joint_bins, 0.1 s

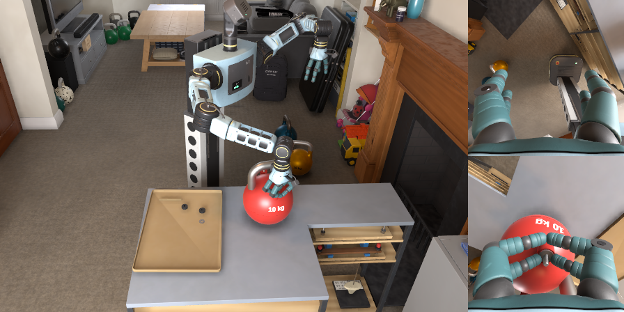R joints 85 50 -97 72 -90 79 -51, 556 -348 176, 0 0 -100, -31 -95 0, 0, tips 19 -6 109, 19 7 109, -19 14 110, -19 -14 110. L joints 150 67 -124 120 120 -100 139, 367 272 426, 0 0 -100, 0 -100 0, 112, tips 19 66 131, 19 -66 131, -19 -66 131, -19 66 131. Torso joints 690. Base. Camera 1112 -1416 1158, -49 67 -56, 80 60 2

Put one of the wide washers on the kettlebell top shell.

128 128 128 128 128 128 128 0 128 126 128 128 128 128 128 128 128 128 128 128 128 128 128 128 128 128 128 255 128 128 128 128 128 128 128 128 128 128 128 128 128 128 128 128
